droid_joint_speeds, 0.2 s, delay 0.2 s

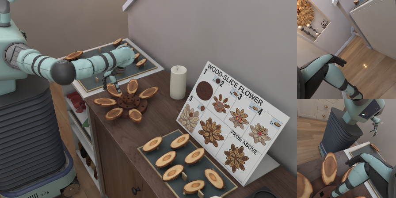R joints 67 100 -60 99 -87 108 50, 403 -422 910, -4 -20 -98, -37 91 -18, 78, tips 13 -7 104, 18 82 106, 3 85 105. L joints -52 31 53 134 100 -68 -4, 179 490 809, 0 0 -100, -100 0 0, 81, tips 13 10 103, 18 -89 104, 3 -90 105. Torso joints 165. Base. Camera -77 -1558 1816, 40 67 -62, 85 -52 -1

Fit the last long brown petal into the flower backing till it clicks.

[-0.01, -0.18, 0.20, 0.51, 0.22, -0.60, 1.02, 0.04, 0.000, 0.000, 0.000, 0.000, 0.000, 0.000, 0.000, 0.000, 0.000, 0.00, 0.00, 0.00, 0.00, 0.00, 0.00, 0.01, 0.00, 0.000, 0.000, 0.000, 0.000, 0.000, 0.000, 0.000, 0.000, 0.000, 0.000, 0.000, 0.000, 0.00]
